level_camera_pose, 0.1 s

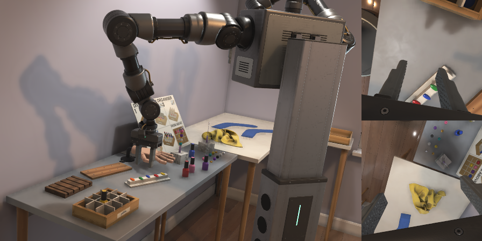R 320 121 1942, 0 100 0, -99 0 -10, 110. L -86 492 1361, -1 100 0, -92 0 39, 44. Base. Camera 628, 2 23 97, 99 -10 0
R580530736500600500401500490110 L478623590499600500408500539044 B500500500

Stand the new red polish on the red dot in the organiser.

L486623602499600500415500553044
